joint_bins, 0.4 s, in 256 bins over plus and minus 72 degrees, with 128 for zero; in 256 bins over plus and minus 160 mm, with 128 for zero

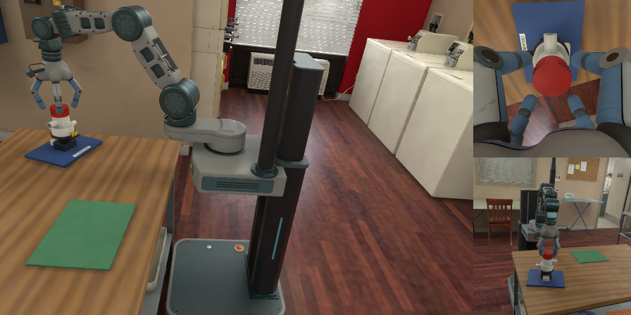R joints 1 12 28 79 0 71 54, 663 -102 191, 3 -1 -100, 40 -92 2, 79, tips 0 -49 157, 48 0 158, 0 49 157, -49 0 157. Torso joints 575. Base. Camera 149 1061 671, -11 -87 -49, -99 7 11

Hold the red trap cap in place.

123 136 90 169 125 96 127 141 128 128 128 128 128 128 128 128 128 128 128 128 128 128 128 128
